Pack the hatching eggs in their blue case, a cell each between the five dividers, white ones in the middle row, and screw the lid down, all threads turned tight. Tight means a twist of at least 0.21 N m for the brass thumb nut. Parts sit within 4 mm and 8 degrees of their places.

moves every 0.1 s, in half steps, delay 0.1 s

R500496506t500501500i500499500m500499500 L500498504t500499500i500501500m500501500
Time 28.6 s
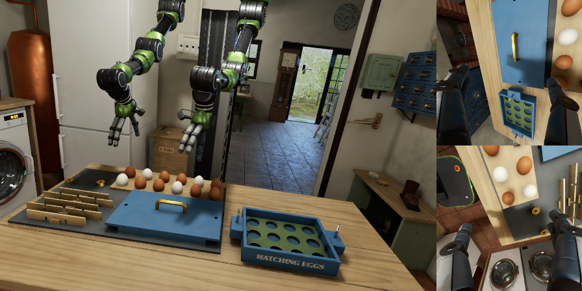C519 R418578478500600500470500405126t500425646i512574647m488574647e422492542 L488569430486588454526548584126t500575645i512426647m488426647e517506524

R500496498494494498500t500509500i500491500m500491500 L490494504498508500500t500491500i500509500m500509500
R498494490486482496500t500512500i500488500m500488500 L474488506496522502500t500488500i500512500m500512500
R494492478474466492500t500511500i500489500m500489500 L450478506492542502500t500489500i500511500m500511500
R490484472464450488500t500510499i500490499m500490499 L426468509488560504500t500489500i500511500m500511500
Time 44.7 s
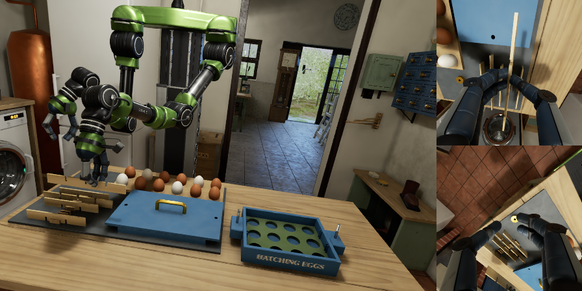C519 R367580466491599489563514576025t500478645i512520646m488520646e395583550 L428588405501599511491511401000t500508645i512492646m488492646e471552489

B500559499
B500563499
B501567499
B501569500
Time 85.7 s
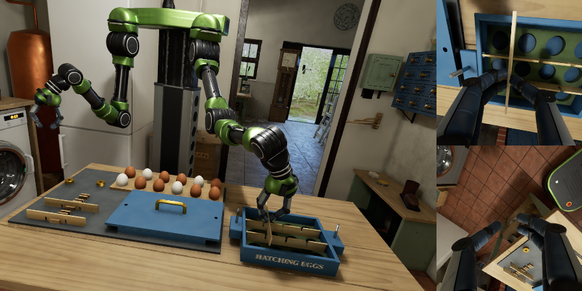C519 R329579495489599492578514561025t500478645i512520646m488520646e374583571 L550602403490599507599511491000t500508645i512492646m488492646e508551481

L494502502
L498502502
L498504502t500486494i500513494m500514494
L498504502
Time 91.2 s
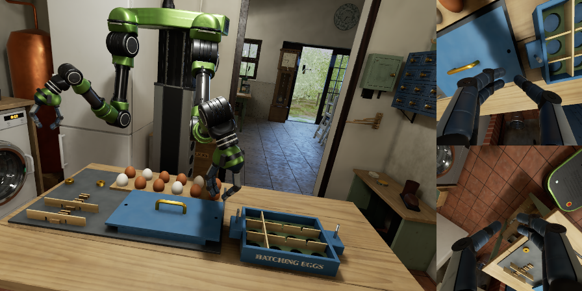C519 R329579495489599492578514561025t500478645i512520646m488520646e374583571 L505588407491600505583510445014t500516646i512485646m488485647e487566493

L328500518502552500500
L328500518500552500500
L328498518500552502500
L330498518500552502500
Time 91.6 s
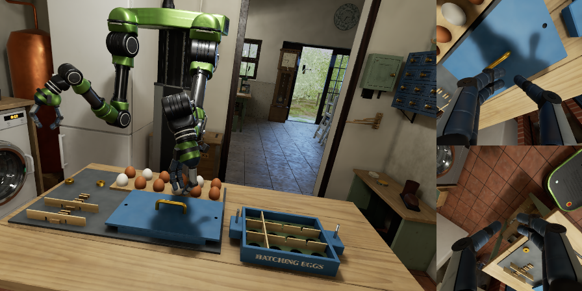C519 R329579495489599492578514561025t500478645i512520646m488520646e374583571 L477588409494600508563510423014t500516646i512485646m488485647e476568496

L330498518500552502500
L330500518500552500500
L330500518500552500500
L330500518500550502500
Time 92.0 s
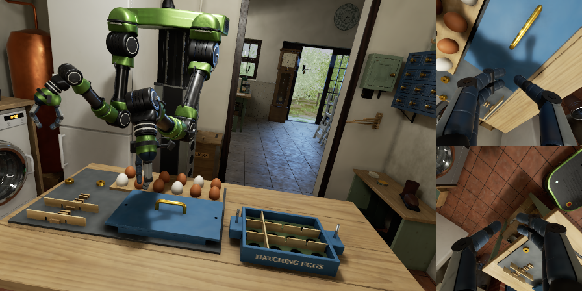C519 R329579495489599492578514561025t500478645i512520646m488520646e374583571 L449588412497599510538510408014t500516646i512485646m488485647e466567497

L336502518500550502500
L344508518500546502500
L356516516500544502500
L376532513500538500500
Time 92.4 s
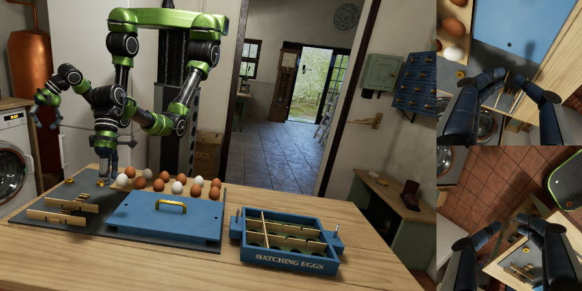C519 R329579495489599492578514561025t500478645i512520646m488520646e374583571 L425589414499599511514511402014t500516646i512485646m488485647e458565497

L398546511500532502500
L434558509500520502500
L464558506500512502500
L488542504
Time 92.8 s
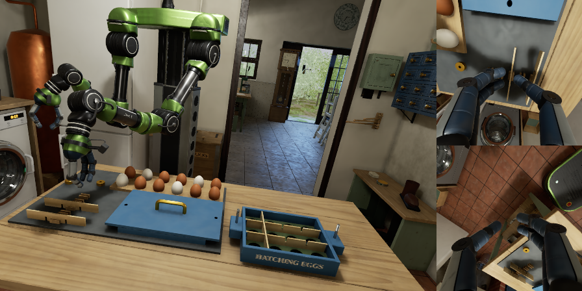C519 R329580495489599492578514561025t500478645i512520646m488520646e374583571 L405597416501599511494511401014t500516646i512485646m488485647e451562498

L498522502
hold
hold
L502500502
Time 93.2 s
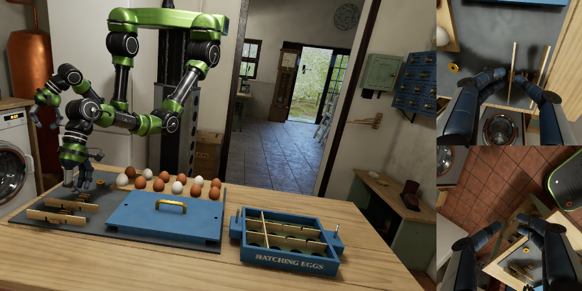C519 R329579495489599492578514561025t500478645i512520646m488520646e374583571 L404601416501599511492511401014t500516646i512485646m488485647e451563498

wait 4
L504500500
hold
hold
hold
